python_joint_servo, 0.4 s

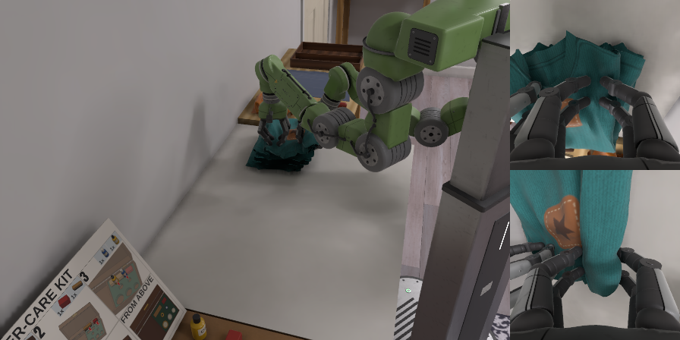R joints -37 -7 48 82 141 122 -49, 468 113 88, 29 29 -91, -64 -65 -41, 36, tips 19 -26 147, 18 27 146, -18 27 147, -18 -26 147. L joints 1 -1 72 40 61 -147 -76, 542 197 88, -2 -3 -100, 71 71 -4, 13, tips 18 14 147, 18 -14 147, -18 -14 146, -18 14 147. Torso joints 646. Base. Camera -579 984 916, 70 -43 -57, -56 -83 -5
right.servo_j([-0.647, -0.120, 0.833, 1.433, 2.459, 2.138, -0.858])
right.gripper.move(0.036)
right.move_thumb(0.019, -0.026, 0.147)
right.move_index(0.018, 0.027, 0.146)
right.move_middle(-0.018, 0.027, 0.147)
right.move_ring(-0.018, -0.026, 0.147)
left.servo_j([0.014, -0.017, 1.262, 0.691, 1.064, -2.562, -1.325])
left.gripper.move(0.013)
left.move_thumb(0.018, 0.014, 0.147)
left.move_index(0.018, -0.014, 0.147)
left.move_middle(-0.018, -0.014, 0.146)
left.move_ring(-0.018, 0.014, 0.147)
torso.move(0.646)
base.move(0.000, 0.000, 0.000)

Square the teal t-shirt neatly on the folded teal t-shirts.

right.servo_j([-0.647, -0.119, 0.833, 1.432, 2.459, 2.138, -0.859])
right.move_index(0.018, 0.026, 0.146)
right.move_middle(-0.018, 0.026, 0.147)
left.servo_j([0.018, -0.010, 1.251, 0.692, 1.059, -2.556, -1.332])
left.gripper.move(0.014)
left.move_thumb(0.018, 0.016, 0.147)
left.move_index(0.018, -0.014, 0.146)
left.move_middle(-0.018, -0.015, 0.146)
left.move_ring(-0.018, 0.016, 0.146)
